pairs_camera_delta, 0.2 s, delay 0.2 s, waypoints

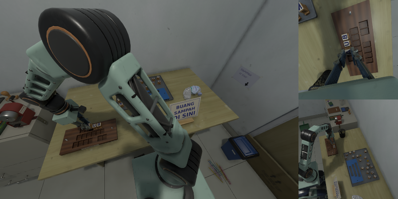R -358 144 570, 8 58 81, 29 77 -58, 21. Base. Camera 602, 0 -65 -76

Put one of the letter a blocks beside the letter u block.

position x=+0 y=+10 z=+12 rotation rx=+0.3 ry=-0.7 rz=-0.4 grip=-21 | base forward=+0 left=-1 turn_left=+0.0
